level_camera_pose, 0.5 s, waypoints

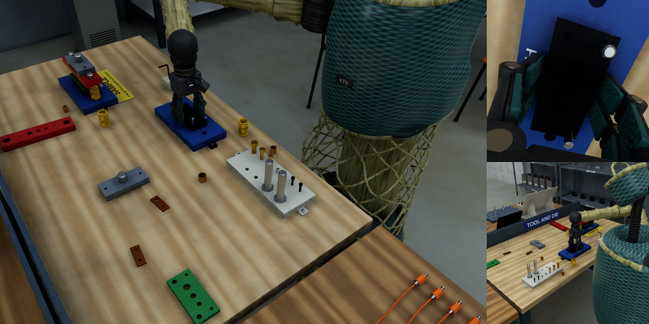R -163 765 1078, 0 100 0, -80 0 -61, 62. Base. Camera 1632, 1 67 74, 100 -1 0
R459691520500600500420500439062 B500500500

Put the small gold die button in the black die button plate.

R453675520500600500420500440062
